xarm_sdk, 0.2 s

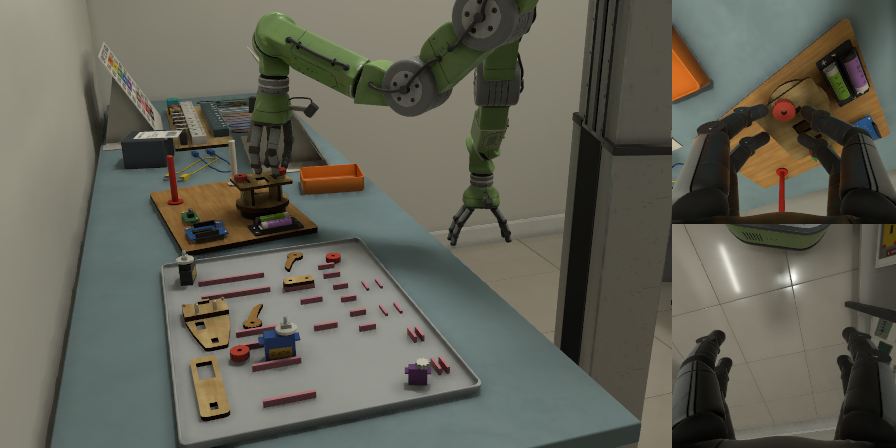R 71 -458 601, 0 0 -100, 99 13 0, 126, tips 18 -74 147, 18 74 147, -18 74 147, -18 -74 147. L 549 -47 928, 10 -1 -100, 19 98 1, 34, tips 18 25 146, 18 -25 147, -18 -25 146, -18 25 146. Base. Camera 314 1284 1314, 8 -93 -36, -100 -7 -3
right.set_servo_cartesian([70.5, -458.5, 600.7, 180.0, -0.1, 97.6])
right.set_gripper_position(850)
right.move_thumb(18.4, -73.9, 146.7)
right.move_index(18.4, 73.7, 146.7)
right.move_middle(-18.4, 73.7, 146.7)
right.move_ring(-18.4, -73.7, 146.7)
left.set_servo_cartesian([548.7, -47.2, 928.2, 179.5, 5.5, 168.8])
left.set_gripper_position(232)
left.move_thumb(18.4, 25.0, 146.5)
left.move_index(18.4, -25.4, 146.6)
left.move_middle(-18.4, -24.7, 146.1)
left.move_ring(-18.4, 24.8, 146.1)
base.move(0.0, 0.0, 0.0)

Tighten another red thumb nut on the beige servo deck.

right.set_servo_cartesian([70.5, -458.4, 600.8, 180.0, -0.1, 97.6])
right.move_thumb(18.4, -73.8, 146.7)
right.move_index(18.4, 73.6, 146.7)
right.move_middle(-18.4, 73.6, 146.7)
right.move_ring(-18.4, -73.6, 146.7)
left.set_servo_cartesian([548.5, -39.0, 929.4, 179.2, 5.9, 197.8])
left.set_gripper_position(231)
left.move_thumb(18.4, 25.1, 146.4)
left.move_index(18.4, -25.2, 146.6)
left.move_middle(-18.4, -24.4, 146.1)
left.move_ring(-18.4, 25.0, 146.1)
